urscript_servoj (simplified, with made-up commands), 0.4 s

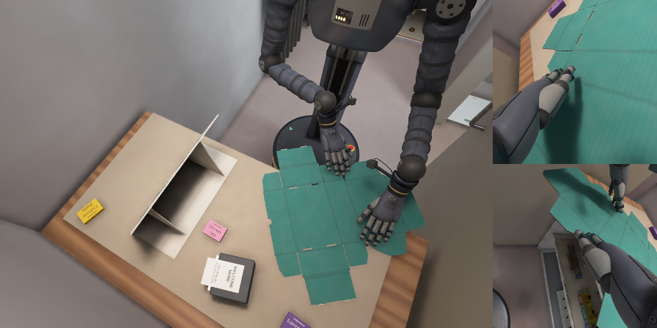R joints 9 9 -58 106 4 -69 15, 344 82 824, -3 -3 -100, 70 71 -5, 29, tips 55 104 74, 27 144 97, 5 152 103, -17 145 98, -40 121 88. L joints 7 17 -2 94 18 -67 -1, 530 284 826, -5 1 -100, -100 8 5, 30, tips 55 -104 74, 27 -144 97, 4 -154 101, -18 -144 97, -40 -121 88. Torso joints 799. Base. Camera 946 64 1782, -40 -24 -89, -41 91 -7
right: servoj([0.1519, 0.1580, -1.0070, 1.8448, 0.0625, -1.2067, 0.2700])
right: rq_move(177)
right: set_thumb([0.055, 0.104, 0.074])
right: set_index([0.027, 0.144, 0.097])
right: set_middle([0.005, 0.152, 0.103])
right: set_ring([-0.017, 0.145, 0.098])
right: set_little([-0.040, 0.121, 0.088])
left: servoj([0.1246, 0.2883, -0.0370, 1.6459, 0.3068, -1.1614, -0.0220])
left: rq_move(175)
left: set_thumb([0.055, -0.104, 0.074])
left: set_index([0.027, -0.144, 0.097])
left: set_middle([0.004, -0.154, 0.101])
left: set_ring([-0.018, -0.144, 0.097])
left: set_little([-0.040, -0.121, 0.088])
set_torso([0.799])
set_base([0.000, 0.000, 0.0000])

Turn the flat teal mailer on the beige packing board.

right: servoj([0.1105, 0.1667, -1.0298, 1.8837, 0.0217, -1.2200, 0.2895])
right: rq_move(176)
right: set_middle([0.005, 0.152, 0.102])
right: set_ring([-0.017, 0.145, 0.097])
right: set_little([-0.040, 0.123, 0.085])
left: servoj([0.1697, 0.2203, -0.1790, 1.6398, 0.1798, -1.1752, 0.1197])
left: rq_move(176)
left: set_middle([0.005, -0.153, 0.102])
left: set_ring([-0.017, -0.145, 0.097])
left: set_little([-0.041, -0.123, 0.085])
set_base([0.000, 0.000, -0.0002])
